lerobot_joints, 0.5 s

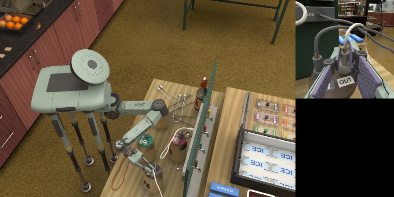R joints 11 107 90 134 160 101 -104, 474 -498 255, 74 -66 -9, -66 -75 1, 16. Torso joints 540. Base. Camera 487 -1330 1822, 0 67 -75, 100 -4 -4
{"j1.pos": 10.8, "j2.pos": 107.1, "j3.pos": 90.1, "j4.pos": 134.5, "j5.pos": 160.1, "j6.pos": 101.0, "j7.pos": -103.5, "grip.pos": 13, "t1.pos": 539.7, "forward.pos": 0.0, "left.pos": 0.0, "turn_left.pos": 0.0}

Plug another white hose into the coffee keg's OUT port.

{"j1.pos": 10.8, "j2.pos": 106.8, "j3.pos": 90.0, "j4.pos": 134.3, "j5.pos": 160.0, "j6.pos": 100.7, "j7.pos": -103.4, "grip.pos": 28, "t1.pos": 540.4, "forward.pos": 0.0, "left.pos": 0.0, "turn_left.pos": 0.0}
